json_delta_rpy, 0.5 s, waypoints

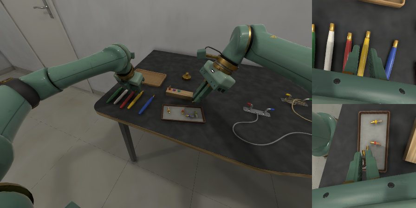R 601 59 111, -25 35 -90, 82 58 0, 9. L 607 334 48, 41 2 -91, 2 -100 -1, 20. Camera 226 37 414, 64 32 -70, 45 -89 0

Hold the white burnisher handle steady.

{"right": {"position": {"x": 0.0, "y": 0.1, "z": 0.0}, "grip": 0.00}, "left": {"position": {"x": 0.7, "y": 72.9, "z": -2.8}, "rotation": {"roll": 0.3, "pitch": -1.0, "yaw": 2.4}}}
